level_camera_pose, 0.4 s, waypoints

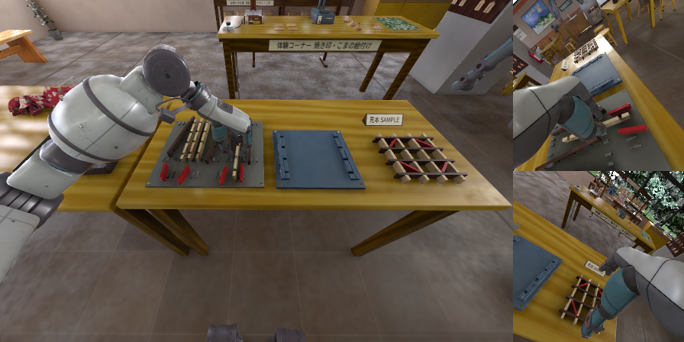R 465 181 322, 0 100 0, 4 0 100, 119, tips 21 -14 152, 30 130 154, 6 130 155. L -62 370 361, -1 100 0, -99 -1 -11, 5, tips 21 -40 154, 24 -76 155, 8 -55 92. Base. Head 3 52. Camera 421, 0 79 61, 100 0 0
R616545330500600500504500600119t500500500i500500500m500500500 L484593340499600500401499489005t500500500i500500500m500500500 B500500500 E500500

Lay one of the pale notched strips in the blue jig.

R616545331 L484599340500600500401500490004
